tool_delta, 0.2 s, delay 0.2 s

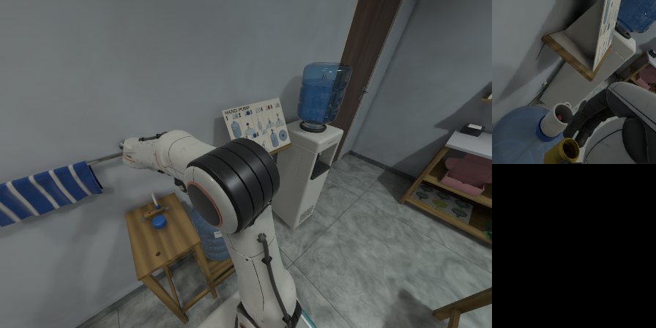R -236 525 527, 0 100 0, 73 0 69, 31, tips 21 42 176, 34 95 178, 9 93 177, -14 58 81, -31 58 73. Base. Camera 698, 0 60 80, 100 0 0

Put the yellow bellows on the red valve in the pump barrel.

R518580444499499498485t501510498i499493498m500496499r499503498l500501499 B500500500
